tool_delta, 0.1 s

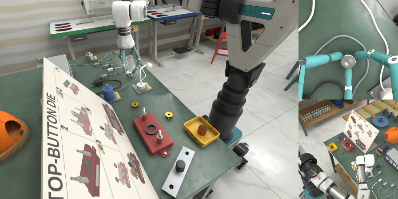R -119 421 723, 0 100 0, 70 0 -72, 28, tips 0 -20 200, 18 10 199, -18 10 199. Base. Camera 444, -1 65 76, 100 2 0

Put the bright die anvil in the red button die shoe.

R500500500500500499496t500503498i496498498m505497498
